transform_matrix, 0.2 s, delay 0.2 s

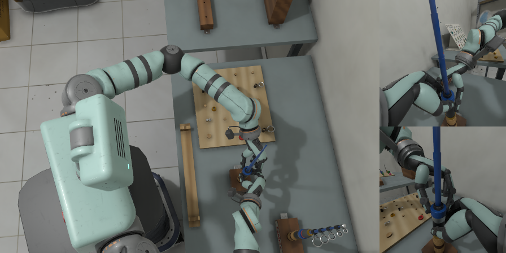R 488 -103 151, -8 70 -71, 99 11 0, 17, tips 15 23 104, 18 53 105, 4 53 104. L 490 -98 193, -47 -33 -82, -57 82 0, 11, tips 15 -24 104, 12 -58 104, 5 -38 53. Base. Camera 225 -274 1305, 12 32 -94, 93 -37 0
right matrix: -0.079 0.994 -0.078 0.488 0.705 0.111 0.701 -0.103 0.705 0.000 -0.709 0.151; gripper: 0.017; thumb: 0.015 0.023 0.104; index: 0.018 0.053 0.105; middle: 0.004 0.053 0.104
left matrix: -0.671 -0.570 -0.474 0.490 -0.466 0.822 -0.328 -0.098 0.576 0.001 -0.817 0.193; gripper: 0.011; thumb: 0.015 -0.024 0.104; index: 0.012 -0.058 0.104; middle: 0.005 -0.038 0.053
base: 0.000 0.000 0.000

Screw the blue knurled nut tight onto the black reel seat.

right matrix: -0.080 0.993 -0.083 0.488 0.704 0.115 0.701 -0.103 0.706 -0.003 -0.708 0.151; gripper: 0.002; thumb: 0.017 0.058 0.087; index: 0.017 0.033 0.096; middle: 0.004 0.042 0.100
left matrix: -0.709 -0.496 -0.501 0.488 -0.406 0.868 -0.284 -0.098 0.576 0.002 -0.817 0.193; gripper: 0.000; thumb: 0.017 -0.057 0.088; index: 0.018 -0.026 0.090
